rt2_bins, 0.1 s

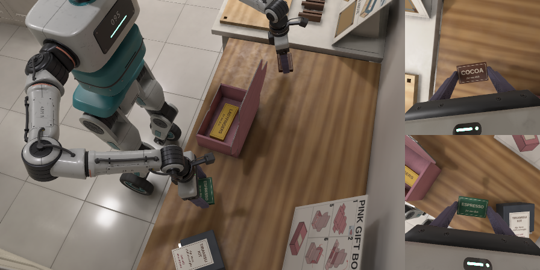R 544 -323 124, 19 10 -98, 46 -89 0, 88. L 634 306 85, 20 8 -98, 36 -93 0, 88. Base. Camera 779 -613 1133, -27 41 -87, 92 39 -10

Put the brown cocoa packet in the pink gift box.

0 128 128 128 128 128 128 88 117 126 135 127 129 125 88 128 128 128
